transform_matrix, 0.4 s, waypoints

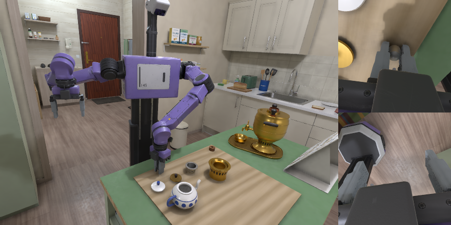R 320 -431 283, 0 0 -100, 0 -100 0, 94. L 466 -52 20, 0 0 -100, -88 -47 0, 19. Base. Camera 1149 -284 578, -88 34 -34, 34 94 6
right matrix: 1.000 0.000 0.000 0.320 0.000 -1.000 0.000 -0.431 0.000 0.000 -1.000 0.283; gripper: 0.094
left matrix: 0.474 -0.881 0.002 0.466 -0.881 -0.474 -0.001 -0.052 0.002 -0.002 -1.000 0.020; gripper: 0.019
base: 0.000 0.000 0.000

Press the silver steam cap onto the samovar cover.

right matrix: 1.000 0.000 0.000 0.320 0.000 -1.000 0.000 -0.430 0.000 0.000 -1.000 0.283
left matrix: 0.474 -0.881 0.003 0.460 -0.881 -0.474 -0.001 -0.040 0.002 -0.002 -1.000 0.060; gripper: 0.000
base: 0.000 0.000 0.001
